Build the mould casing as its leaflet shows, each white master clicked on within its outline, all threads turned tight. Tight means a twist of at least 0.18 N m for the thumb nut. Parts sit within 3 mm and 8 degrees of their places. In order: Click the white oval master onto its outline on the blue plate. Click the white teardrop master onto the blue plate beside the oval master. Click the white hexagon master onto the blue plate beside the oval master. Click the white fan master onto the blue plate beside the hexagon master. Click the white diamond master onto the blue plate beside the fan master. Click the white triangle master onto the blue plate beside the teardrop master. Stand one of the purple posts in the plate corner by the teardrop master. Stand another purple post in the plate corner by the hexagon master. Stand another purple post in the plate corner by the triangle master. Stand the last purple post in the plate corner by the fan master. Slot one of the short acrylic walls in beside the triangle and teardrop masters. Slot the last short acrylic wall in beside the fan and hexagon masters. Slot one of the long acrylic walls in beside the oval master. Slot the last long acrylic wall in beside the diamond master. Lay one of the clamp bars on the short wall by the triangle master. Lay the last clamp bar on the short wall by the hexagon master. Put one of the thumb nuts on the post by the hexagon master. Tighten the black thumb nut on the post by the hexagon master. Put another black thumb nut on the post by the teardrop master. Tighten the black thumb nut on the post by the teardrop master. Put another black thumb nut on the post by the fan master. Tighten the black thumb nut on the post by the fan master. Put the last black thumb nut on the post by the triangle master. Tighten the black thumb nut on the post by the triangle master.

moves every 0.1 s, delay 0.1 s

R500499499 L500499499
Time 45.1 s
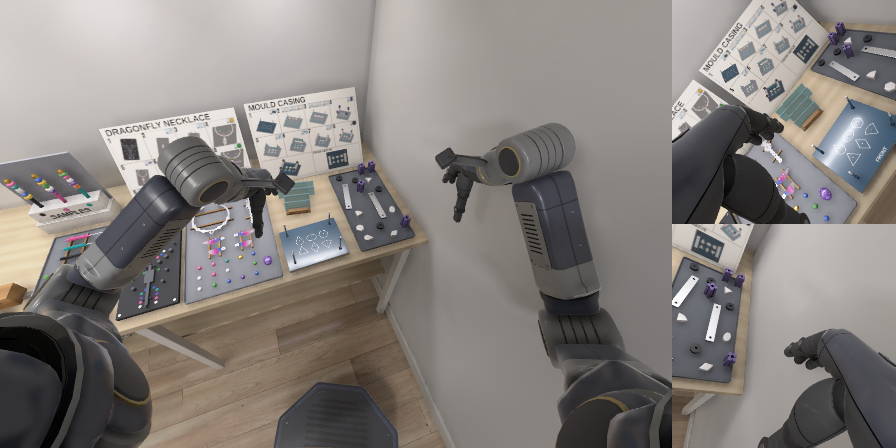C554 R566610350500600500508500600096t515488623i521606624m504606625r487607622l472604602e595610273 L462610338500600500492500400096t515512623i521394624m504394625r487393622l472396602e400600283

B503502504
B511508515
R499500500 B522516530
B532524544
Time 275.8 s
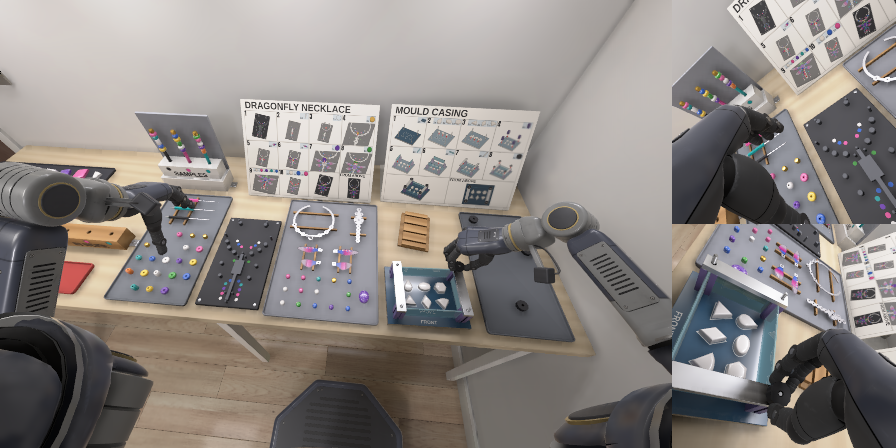C554 R578647326501600500410501543017t514531624i525563626m506563625r490541557l478541552e620595245 L417610328500600499492500400096t515512623i521394624m504394625r487393622l472396602e391607246

R500499499500546500500i497487495r500502499l500501499
R499499499501533501500m499488495
R499499499501514501500
Rt505524491i498488496
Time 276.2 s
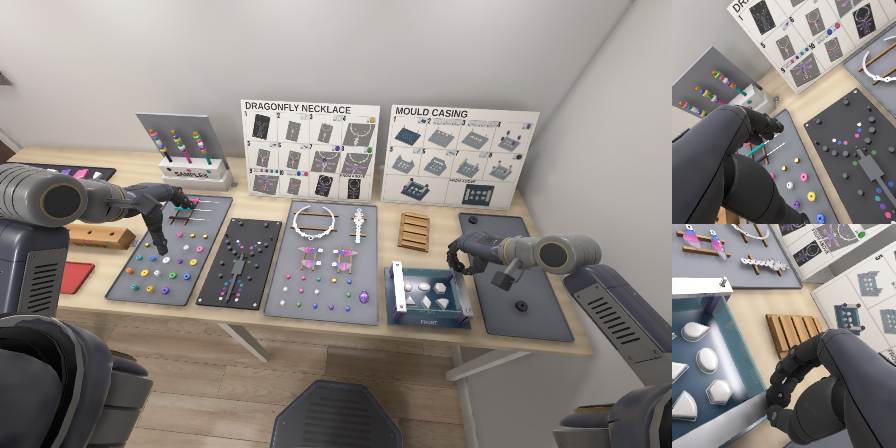C554 R578648326500600500444500583017t513530624i524562625m507563625r490543556l478542551e619598232 L417611328500600499492499400096t515512623i521394624m504394625r487393622l472396602e391607246

Rt506527489i497486495m500487494
R500498500500501500500t507531486i497484494m499485493
R500499499500511500500t507533485i496483493m499484492
R499499499500525500500
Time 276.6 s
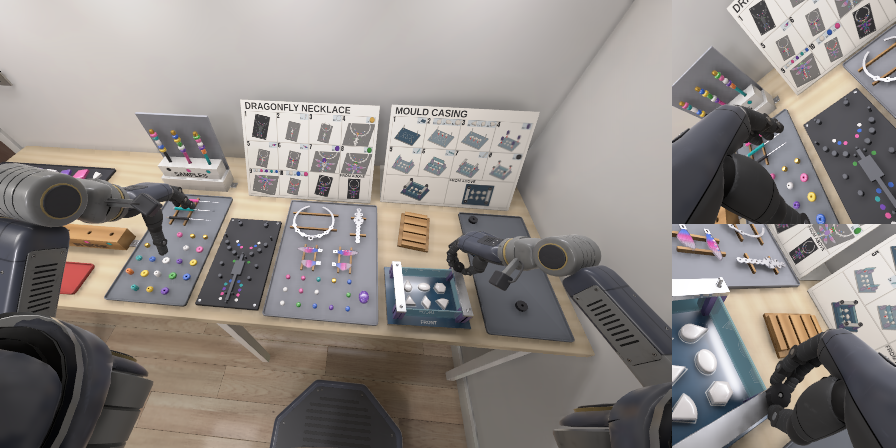C554 R577648326500600500447500585017t513531624i524562625m506563625r490543556l478542551e619599231 L417611328500600499492499400096t515512623i521394624m504394625r487393622l472396602e391607246

R499499499500535500500
R499499499500538500500t508533486
R500499500500539500500
R500499500500539500500
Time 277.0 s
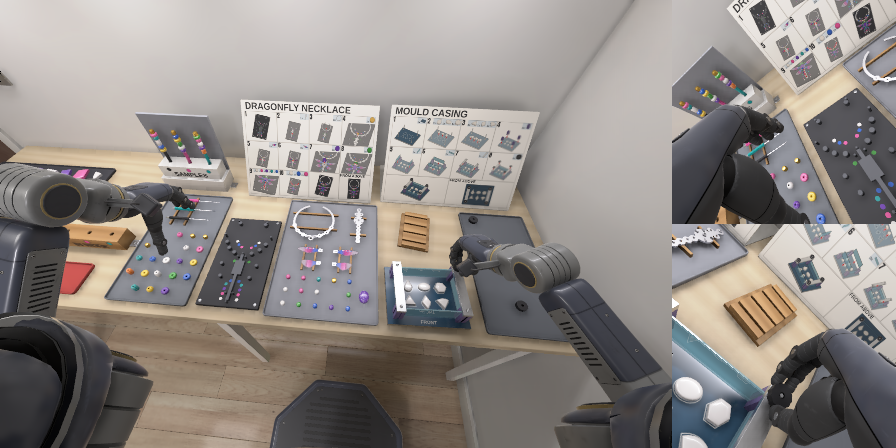C554 R577648326500600500498500600017t511531624i523562625m505563625r490543556l478542551e612607228 L417611328500600499492499400096t515512623i521394624m504394625r487393622l472396602e391607246

R500499499500529499500e481521513
R500499499500513499500t512533485
R499499499499503500500
hold
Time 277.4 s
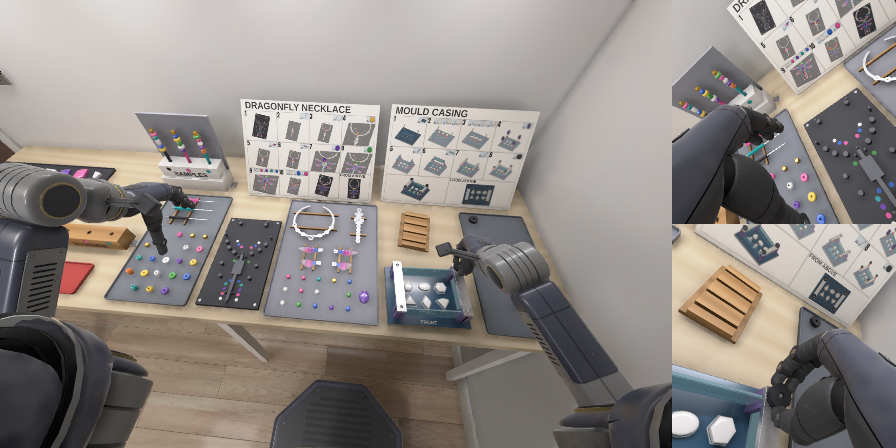C554 R577647326500600501531499595016t509531623i523562625m506562625r490543556l478542551e604616231 L417610328500600499492499400096t515512623i521394624m504394625r487393622l472396602e391607246

hold
Rt514533485
hold
R499499499500508500500
R499499499500520500500t515533485
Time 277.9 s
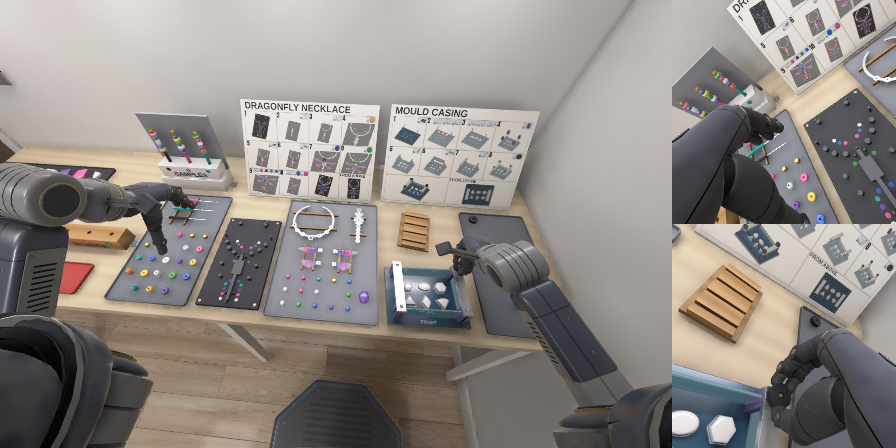C554 R577647326500600500532500595016t509531623i523562625m506562625r490543556l478542551e604616232 L417610328500600499492499400096t515512623i521394624m504394625r487393622l472396602e391607246

R499499499500527500500
R498499500500528500500
R499499499499521500500t516534484m500485493e488507520
R500500499499510500500
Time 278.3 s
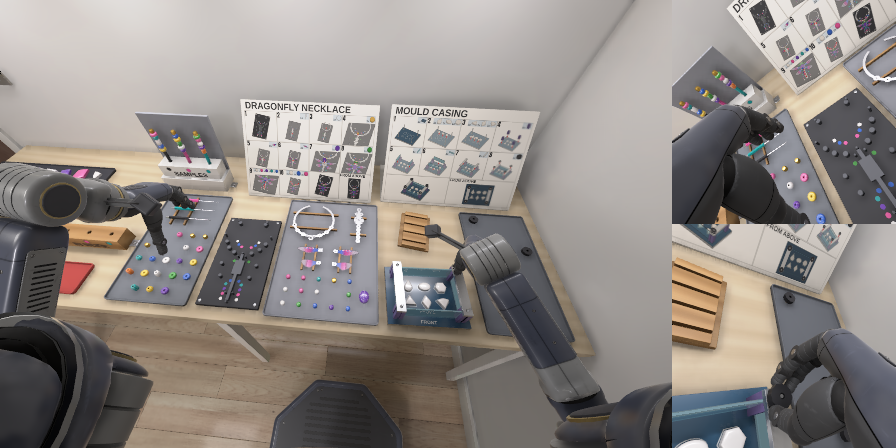C554 R577647326500600501564500577017t512531624i523561625m506563625r490543556l478542551e596622238 L417610328500600499492499400096t515512623i521394624m504394625r487393622l472396602e391607246

hold
R500499498m499482492
R500499498500501500500
hold
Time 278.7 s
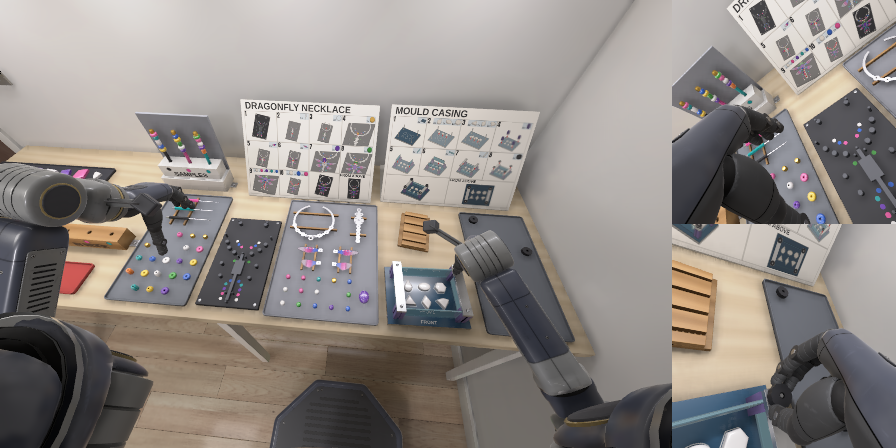C554 R577647326500600500567500574017t512531624i523561625m507564625r490543556l478542551e595623241 L417610328500600499492499400096t515512623i521394624m504394625r487393622l472396602e391607246

hold
Rt515534484
R500500499500503500500
R500500499500512500500
R499499499500519500500
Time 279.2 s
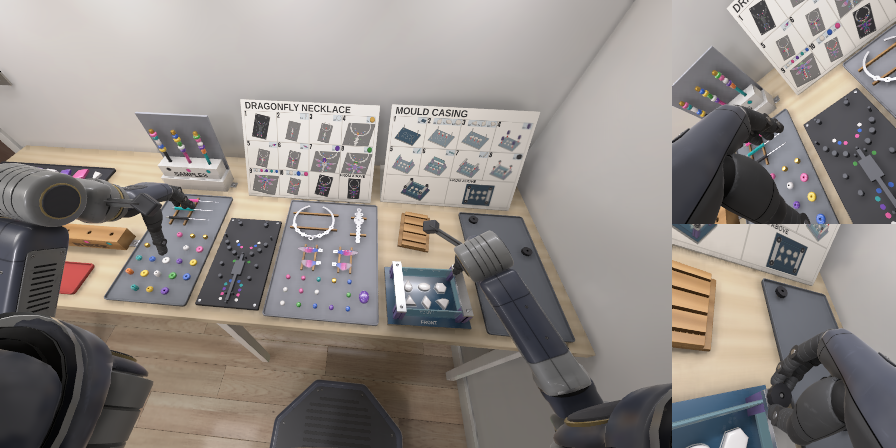C554 R577647326500600500568500573017t513531624i523561625m507564625r490543556l478542551e595623241 L417610328500600499492499400096t515512623i521394624m504394625r487393622l472396602e391607246

R499500499500514500500
hold
Rt507531485i498484494m498481491
Rt491513494m498484493
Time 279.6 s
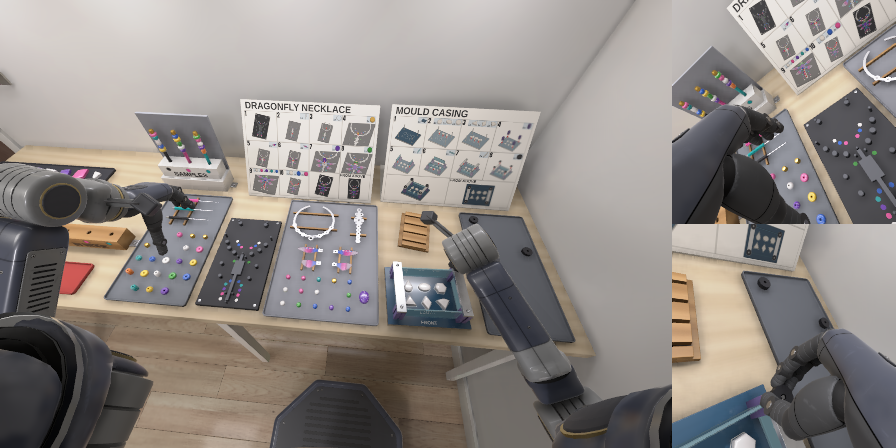C554 R577647326500600501581499559000t528548618i522558624m507562625r490543556l478542551e592624245 L417611328500600499492499400096t515512623i521394624m504394625r487393622l472396602e391607245

Rt491509496i499485495m498485493
Rm499485493
R496499495t491511495i497484494m500484493
Rm500483493
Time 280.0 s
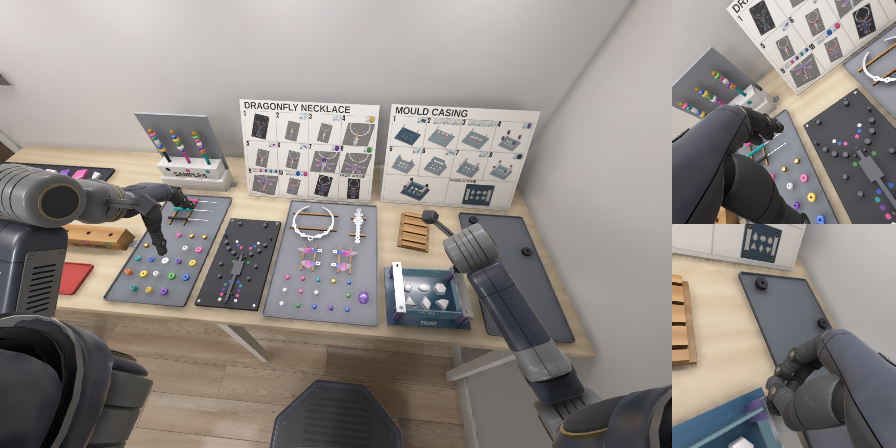C554 R578647326500600501581499559000t529552616i524557624m505558624r490543556l478542551e592624245 L417610328500600499492499400096t515512623i521394624m504394625r487393622l472396602e390607245

R499499498500500500500t491512494i496483493m498483492
Rt491513493
Ri498483493m498484492
hold
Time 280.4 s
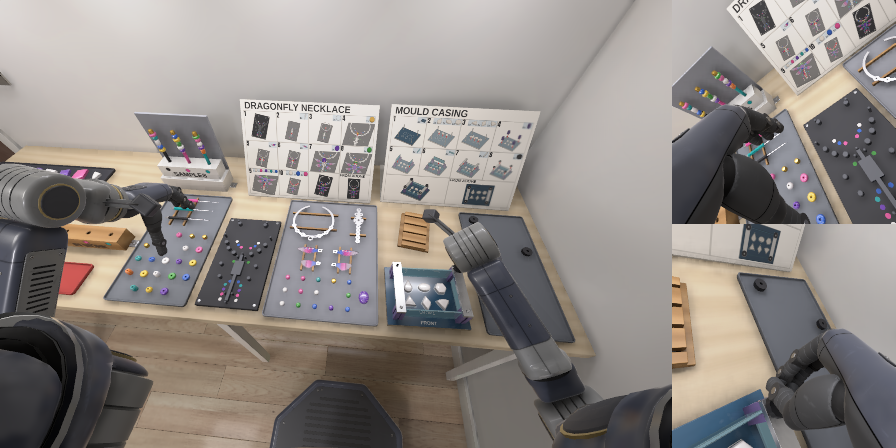C554 R578647327501600502581499558000t528552617i521556625m504556625r490543556l478542551e592624245 L417610328500600499492499400096t515512623i521394624m504394625r487393622l472396602e391607245

hold
Rt492515493i499483493m496484492
hold
Rt494514492
Rt492505496i498490496m496490494r500499502l500499501
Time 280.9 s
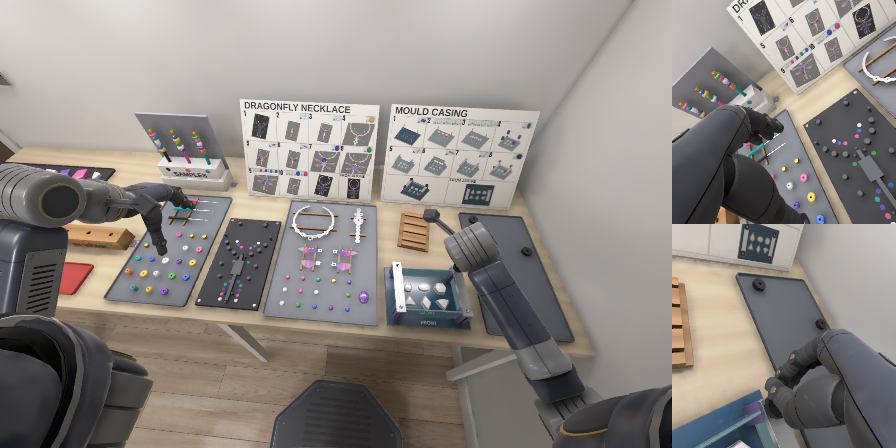C554 R578647327501600502581499558000t529552618i522555625m509556625r490543556l478542551e592624245 L417610328500600499492499400096t515512623i521394624m504394625r487393622l472396602e390607245

Rt490488502i499503500m497501498r500497504l500499503
Rt488473505i500513501m499511500r500498508l501498507
Rt487470506i501515502m500513501r500499505l501499505
Rt485469507i501511501m500513501r500500503
